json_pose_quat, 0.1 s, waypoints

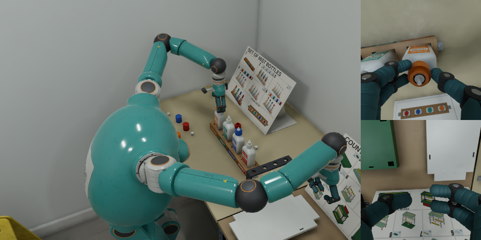R 585 -359 1033, 1 -1 -100, -21 98 -1, 22, tips 0 -20 129, 12 19 131, -12 19 130. L 403 328 935, 1 0 -100, 0 100 0, 27, tips 0 22 146, 12 -21 147, -12 -23 147. Base. Camera 52 -1117 2078, 8 77 -63, 98 -17 -8
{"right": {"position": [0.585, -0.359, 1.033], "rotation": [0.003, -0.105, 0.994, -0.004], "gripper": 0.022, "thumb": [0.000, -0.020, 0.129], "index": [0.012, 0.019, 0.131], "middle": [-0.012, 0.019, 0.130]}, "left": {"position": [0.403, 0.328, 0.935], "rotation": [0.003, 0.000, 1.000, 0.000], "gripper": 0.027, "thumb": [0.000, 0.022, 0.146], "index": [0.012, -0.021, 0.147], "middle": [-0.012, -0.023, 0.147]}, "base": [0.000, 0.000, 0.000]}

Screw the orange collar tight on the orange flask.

{"right": {"rotation": [0.004, -0.105, 0.994, -0.001], "thumb": [0.000, -0.021, 0.129], "middle": [-0.012, 0.019, 0.131]}, "left": {"rotation": [0.002, 0.106, 0.994, 0.001], "gripper": 0.008, "thumb": [0.000, -0.002, 0.135], "index": [0.012, -0.002, 0.139], "middle": [-0.012, -0.003, 0.140]}}
